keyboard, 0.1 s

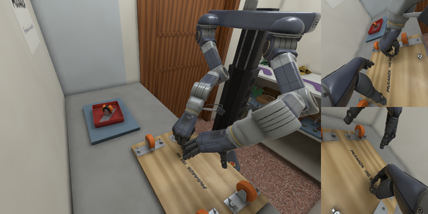R 115 481 457, 0 100 0, -60 0 -80, 0, tips 15 36 124, 17 59 126, 7 44 65, -10 41 58, -21 41 53. L 156 398 325, 0 100 0, 90 0 -43, 96, tips 15 12 123, 21 -106 124, 4 -107 125, -13 -107 122, -28 -104 102. Base. Camera 539, 1 54 84, 100 -3 0

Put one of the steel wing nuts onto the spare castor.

R> a3 r1 w4 q4
